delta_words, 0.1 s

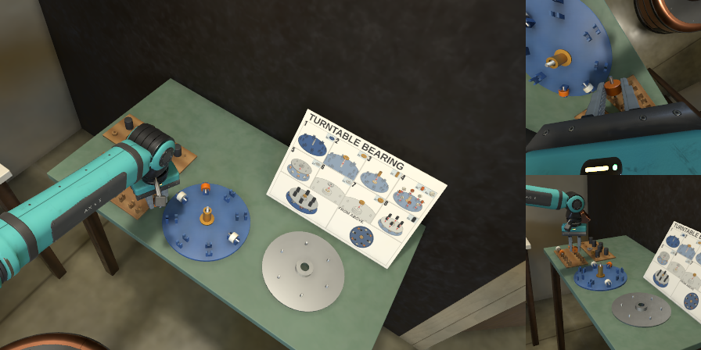R -150 921 553, -1 100 1, -85 0 -53, 27. Camera 1847, 11 81 58, 99 -14 0

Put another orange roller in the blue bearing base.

R right 67 down 1 near 38 cw 11 tipright 1 close 27
